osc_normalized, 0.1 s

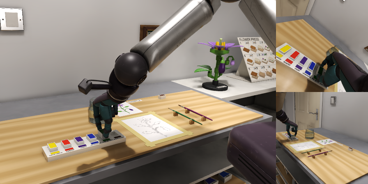R 359 428 43, 4 1 -100, 93 37 4, 14, tips 15 27 124, 15 67 125, 6 45 63, -10 43 56, -22 42 51. Base. Camera -306 469 359, 94 -20 -28, -19 -98 4

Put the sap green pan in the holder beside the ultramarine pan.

[0.001, 0.000, -0.003, 0.000, 0.000, 0.000, 1.00, 0.000, 0.000, 0.000, 0.000, 0.000, 0.000, 0.000, 0.000, 0.000, 0.000, 0.000, 0.000, 0.000, 0.000, 0.000, 0.000, 0.000, 0.000]
